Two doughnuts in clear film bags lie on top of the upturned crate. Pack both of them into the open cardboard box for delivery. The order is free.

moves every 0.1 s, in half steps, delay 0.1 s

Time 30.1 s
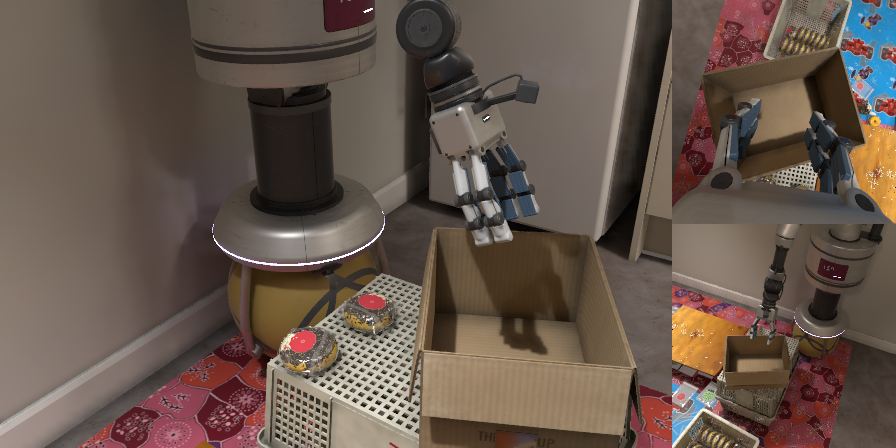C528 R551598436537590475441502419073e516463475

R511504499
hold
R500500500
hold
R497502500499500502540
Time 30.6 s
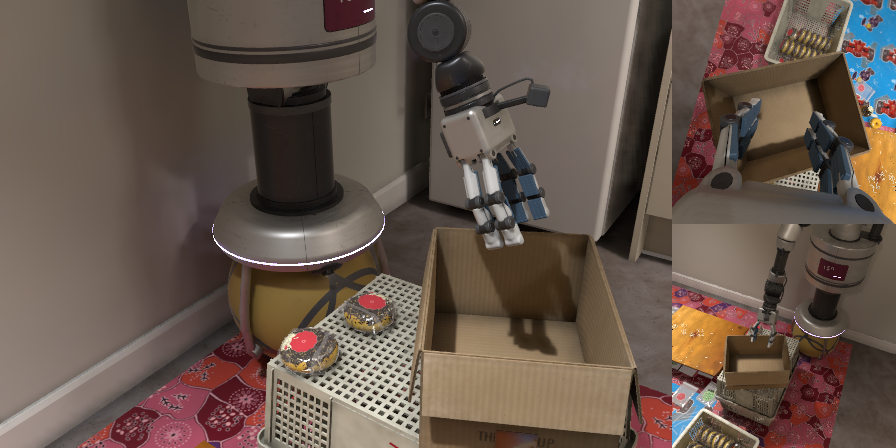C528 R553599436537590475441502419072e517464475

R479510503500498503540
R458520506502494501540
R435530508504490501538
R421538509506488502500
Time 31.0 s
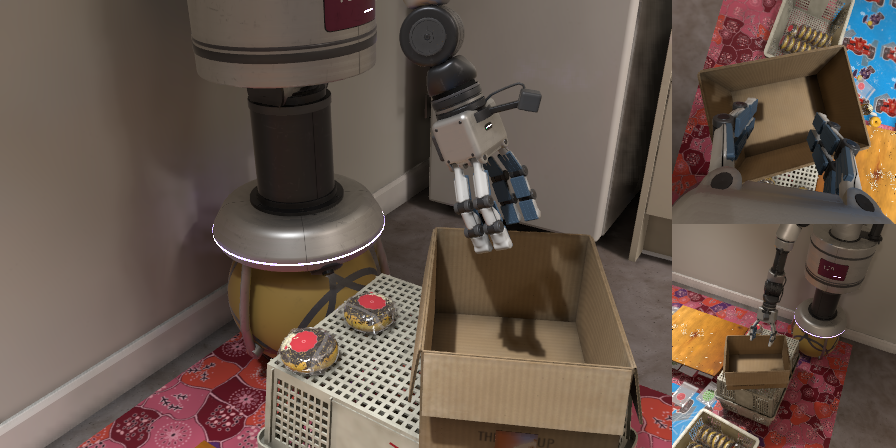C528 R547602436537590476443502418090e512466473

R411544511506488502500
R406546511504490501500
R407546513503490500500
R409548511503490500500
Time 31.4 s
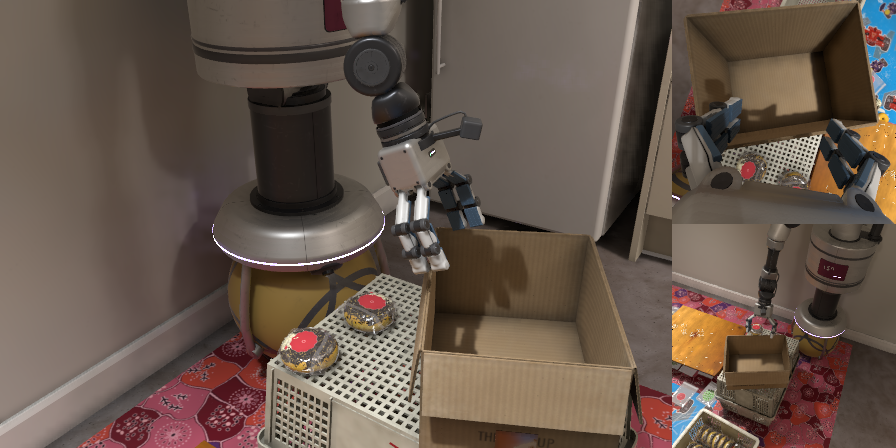C528 R530610438537591482450504414116e501472469

R409550511501490498500
R409550511501492498500
R409552511498492499500
R410554510498492499500
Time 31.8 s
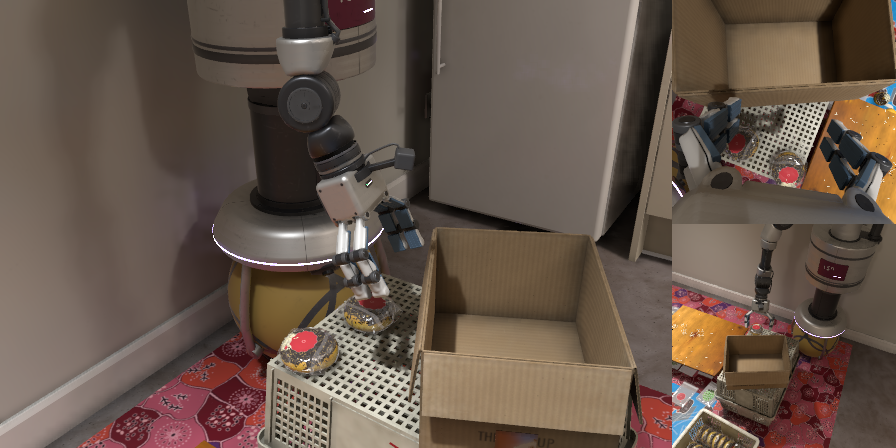C528 R508622441540591487457506410116e480484467

R411556511498494499500
R414556508496494499500
R424556508494494500500
R437552506494496500500
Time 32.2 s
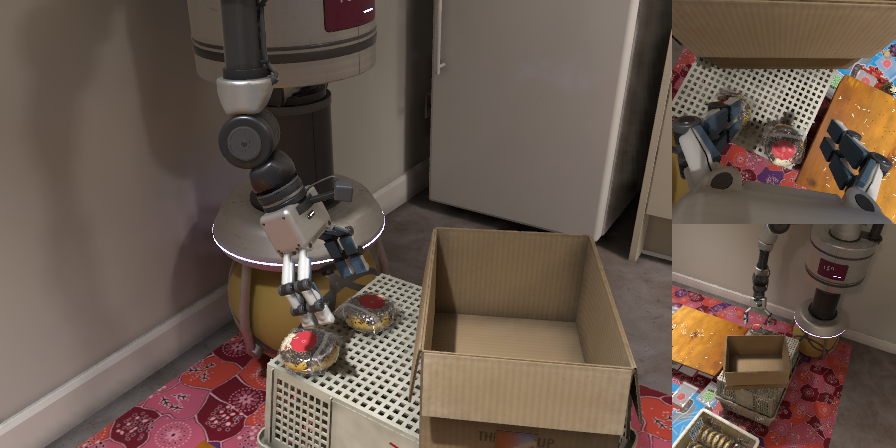C528 R492632443542590487462505408116e467494470

R455544503494498500500
R469538502496498502500
R482532503496500502500
R489526501
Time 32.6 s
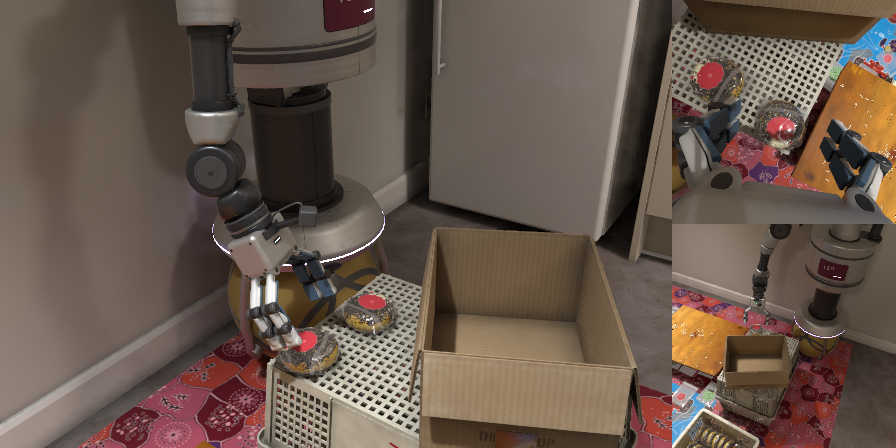C528 R481643445542589485465501406116e459507477

R494516500499500502500
R498506499499500502500
hold
hold
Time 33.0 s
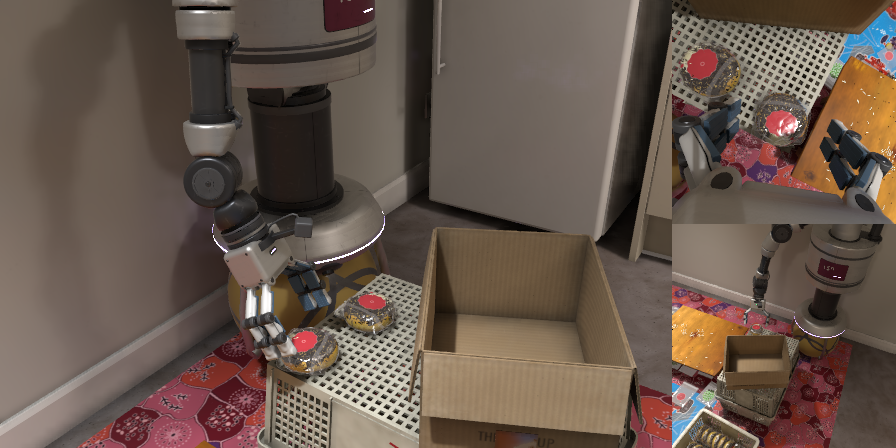C528 R480646445542589484464500407116e459510478

R504500498500494503500
R506500500502488504500
R508500499502482507500
R510500501503480508500
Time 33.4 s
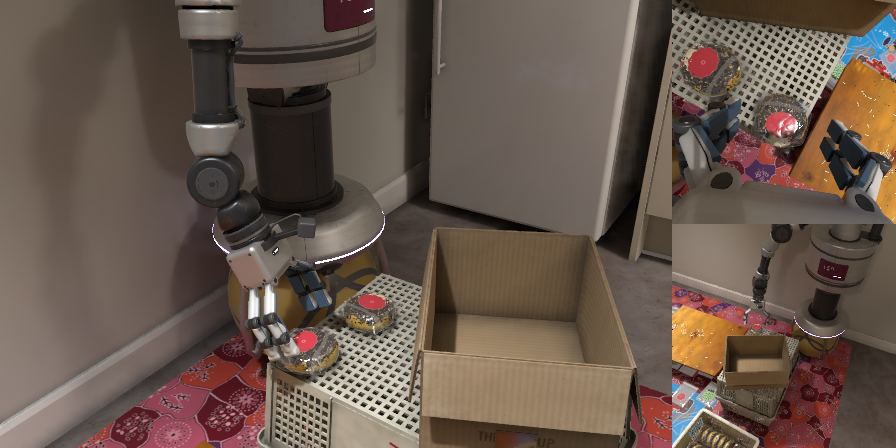C528 R481646445541590487470500405116e461509477

R510500498502480510500
R505500497502482510500
R503502497502486507500
R501502498500490506500
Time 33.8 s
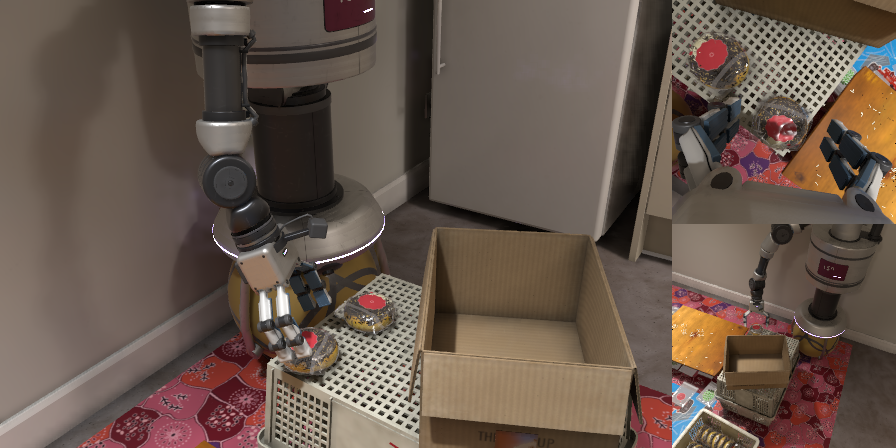C528 R482646444536593494484500401116e465509476

hold
hold
R506508500500506500500
R508518499500510500500
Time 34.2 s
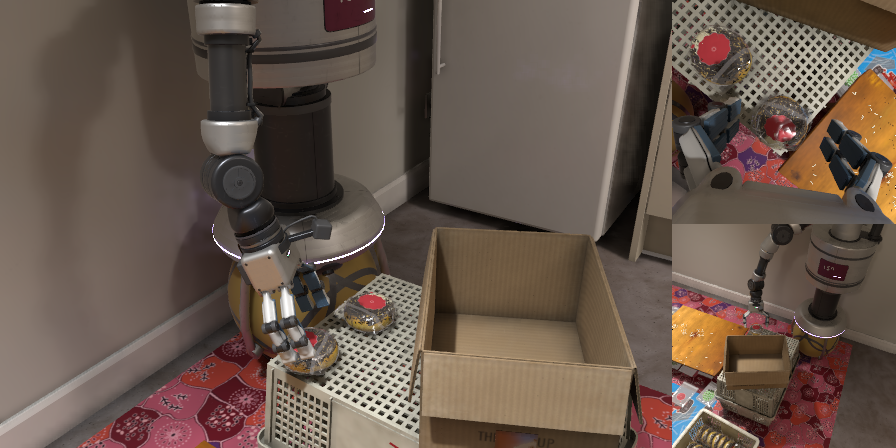C528 R483646444534594495487500401116e465509476

R507526501501508498500
R504524498500504500490
R506520500
R504516498498500499479
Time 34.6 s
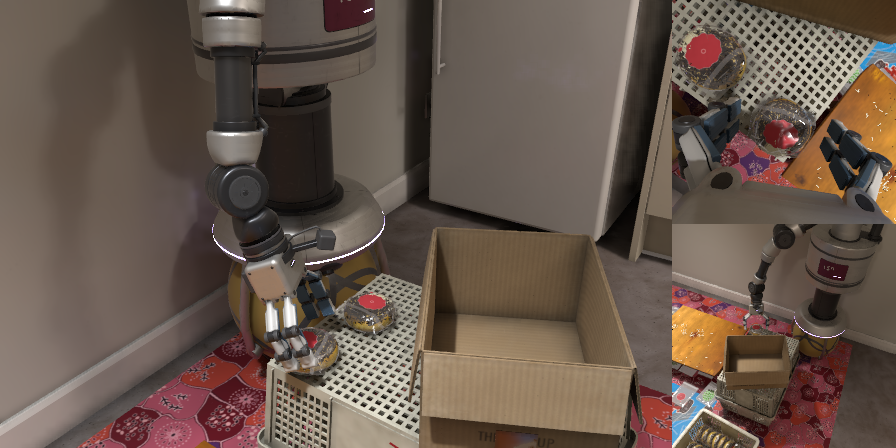C528 R484651444534594494481500402115e467515480

R501510498
R500506500500500500500
hold
hold
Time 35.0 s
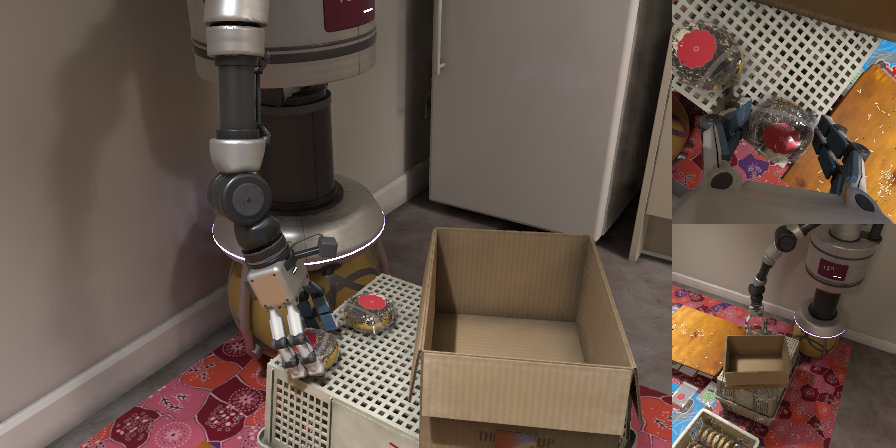C528 R485653444535594494482500402095e467518481

hold
R500500500500500500490
R500500500500500500490
R500500500500500500490
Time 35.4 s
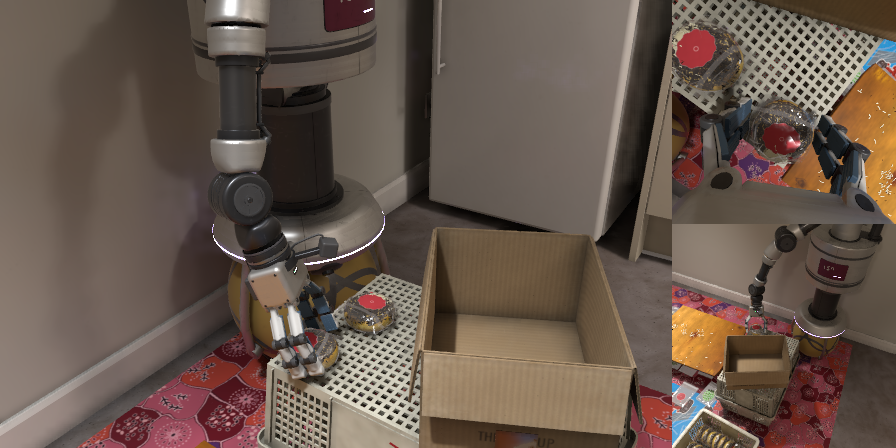C528 R485653444535594494482500402092e467518481

R500500500500500500490
R500502500500500500490
hold
hold
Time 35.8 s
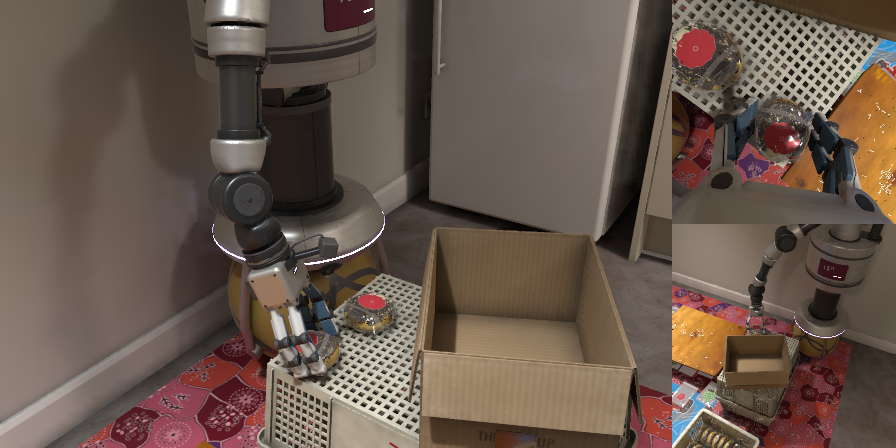C528 R485653444534594494481500402077e467518481

hold
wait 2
R502484501503500500500
R503464500
R504444498506500500500
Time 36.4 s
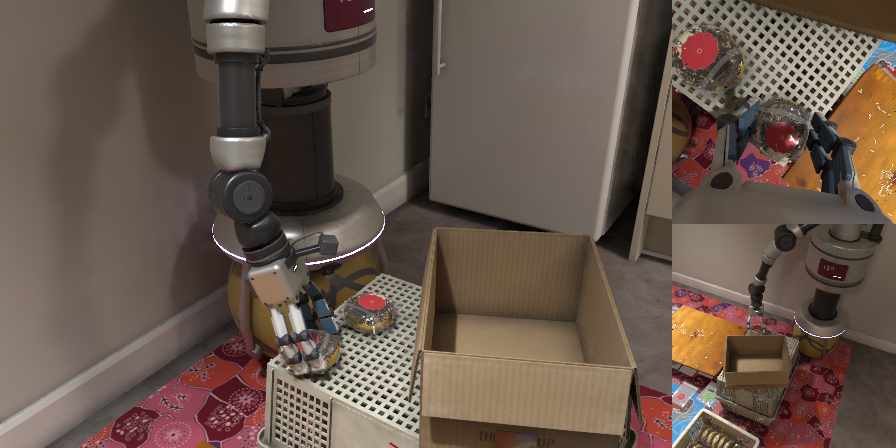C528 R485649444534594494481501402076e467513478

R508432499507500501500
R513426498507502501500
R515430497506502500500
R513448498504502501500
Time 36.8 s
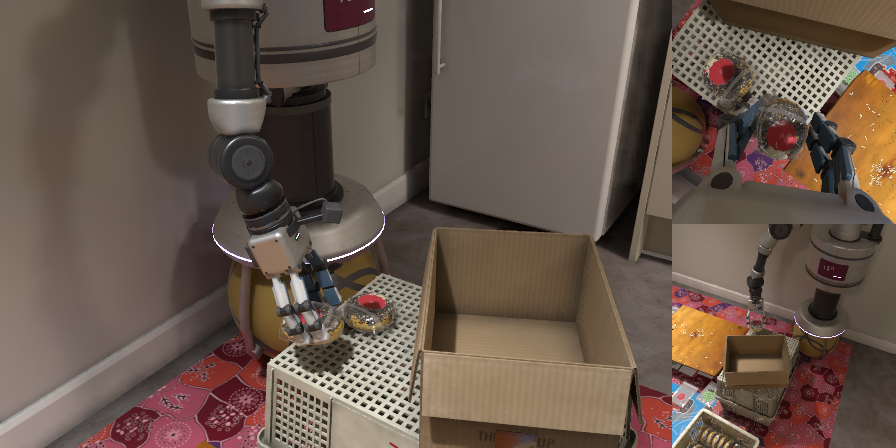C528 R487635444534594498480505402076e468497471

R511466499503502500500
R507484501
hold
hold
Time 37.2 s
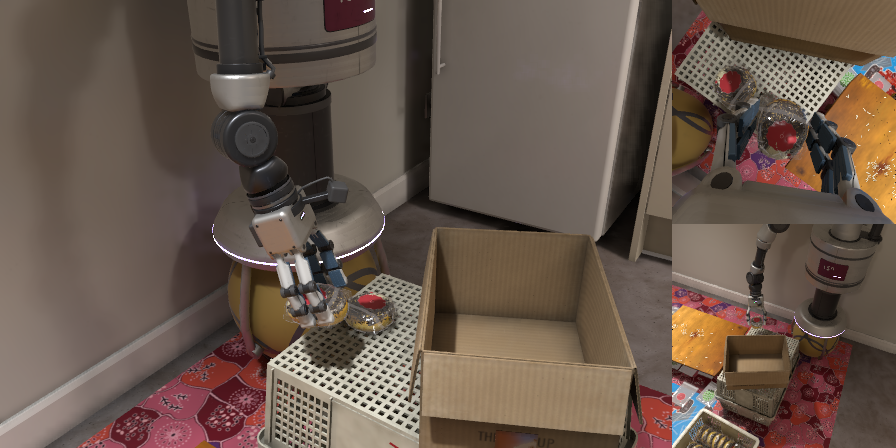C528 R489630444534594499479506402076e469492469

hold
hold
hold
hold
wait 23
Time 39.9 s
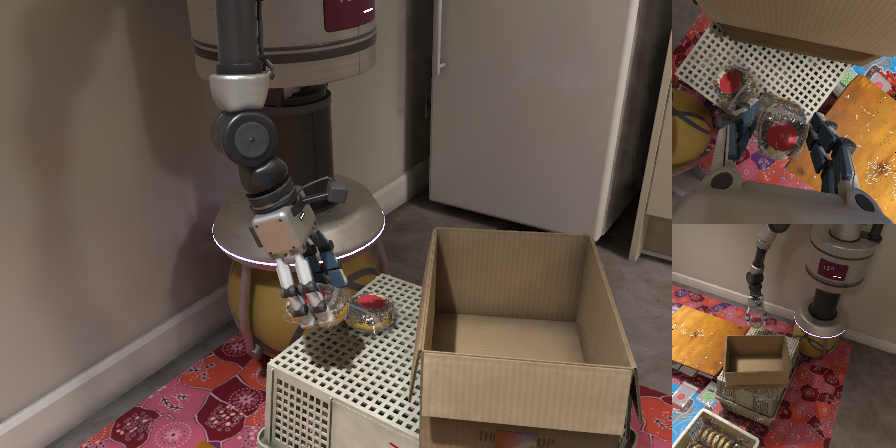C528 R488630443534594499479506402076e469492469

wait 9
R510478498500502500500
R521456494502506501500
R536438492500510503500
R550430491499512504500
